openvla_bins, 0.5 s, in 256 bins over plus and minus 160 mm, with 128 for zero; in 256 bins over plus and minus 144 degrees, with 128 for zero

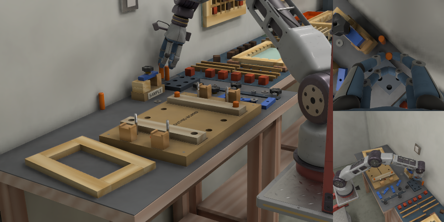R 0 -168 1882, -29 92 26, -18 -33 93, 11, tips 18 -12 146, 18 15 146, -18 4 142, -18 -6 143. Base. Camera 531, -5 -94 -34

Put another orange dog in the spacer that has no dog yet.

124 102 52 128 120 124 0 128 128 128 128 128 128 128 128 128 128 128 128 128 128 128
